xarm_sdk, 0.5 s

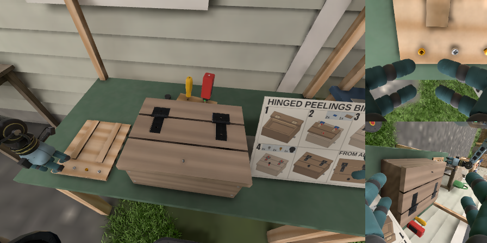R 273 -289 320, -8 82 -57, -20 54 82, 99, tips 19 -58 131, 19 58 131, -19 58 131, -19 -58 131. L 318 498 36, 0 -1 -100, 0 -100 1, 22, tips 19 19 109, 19 -19 109, -19 -19 109, -19 19 109. Base. Head 8 49. Camera 128 11 581, 65 9 -76, 14 -99 0
right.set_servo_cartesian([272.7, -288.9, 320.3, 124.8, 6.6, -169.6])
right.set_gripper_position(754)
right.move_thumb(18.9, -57.7, 130.7)
right.move_index(18.6, 57.6, 131.1)
right.move_middle(-18.6, 57.7, 131.3)
right.move_ring(-18.6, -58.0, 131.1)
left.set_servo_cartesian([318.1, 497.6, 35.6, 179.1, 0.0, 0.0])
left.set_gripper_position(168)
left.move_thumb(18.6, 19.4, 109.5)
left.move_index(18.6, -18.9, 108.6)
left.move_middle(-18.6, -19.3, 109.2)
left.move_ring(-18.6, 19.1, 109.2)
base.move(0.0, 0.0, 0.0)
head.move(7.9, 49.0)

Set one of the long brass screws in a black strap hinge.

right.set_servo_cartesian([272.8, -288.9, 320.3, 124.8, 6.6, -169.6])
right.set_gripper_position(759)
right.move_thumb(18.9, -57.8, 130.6)
right.move_index(18.6, 57.0, 131.3)
right.move_middle(-18.6, 57.4, 131.1)
right.move_ring(-18.6, -59.0, 131.0)
left.set_servo_cartesian([312.6, 505.7, 27.6, 179.6, 0.2, 0.0])
left.set_gripper_position(170)
left.move_thumb(18.5, 19.3, 109.7)
left.move_index(18.6, -19.0, 108.7)
left.move_middle(-18.6, -19.1, 109.0)
left.move_ring(-18.6, 18.9, 108.9)
base.move(0.0, 0.1, 0.0)
